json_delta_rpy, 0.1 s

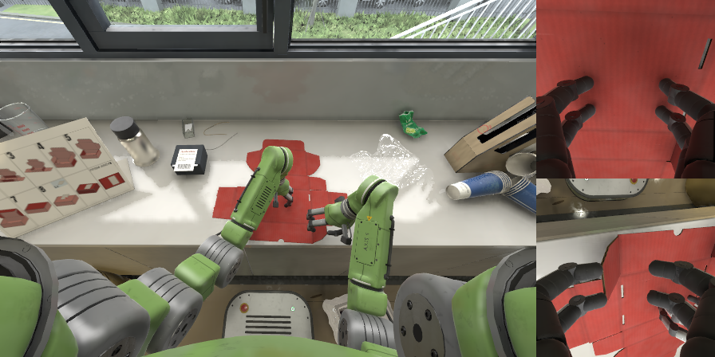R 358 -169 65, 2 36 -93, 3 93 36, 44, tips 18 -29 129, 18 31 131, -18 31 131, -18 -29 128. L 483 -20 18, 2 -1 -100, 3 100 -1, 72, tips 18 44 147, 18 -43 147, -18 -45 147, -18 45 147. Base. Head 1 56. Camera 97 0 739, 56 1 -83, 2 -100 0

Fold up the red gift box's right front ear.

{"right": {"position": {"x": 0.4, "y": 13.2, "z": 0.2}, "rotation": {"roll": -0.2, "pitch": -0.1, "yaw": -0.2}, "grip": 0.33}, "left": {"position": {"x": -0.2, "y": 0.5, "z": 0.1}, "grip": 0.63, "index": {"index_x": 0.0, "index_y": -1.3, "index_z": -0.1}}}
